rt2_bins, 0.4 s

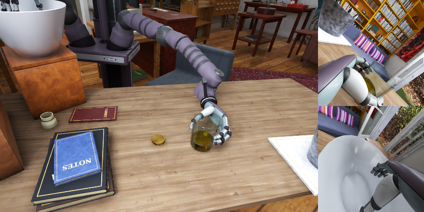R 569 -16 368, 0 0 -100, 100 0 0, 114, tips 15 -24 137, 21 109 141, 4 109 141, -13 110 136, -28 111 118. L 766 685 70, 87 -45 -20, -46 -89 0, 75, tips 16 2 140, 21 -88 140, 4 -89 141, -13 -87 136, -28 -85 120. Camera 1277 608 503, -82 -13 -56, -18 98 3

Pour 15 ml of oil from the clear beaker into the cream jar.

0 128 128 128 128 128 128 0 128 128 128 128 128 128 128 128 128 128 128 128 128 128 128 128 128 125 128 128 128 121 128 128 128 128 128 128 128 128 128 128 128 128 128 128 128
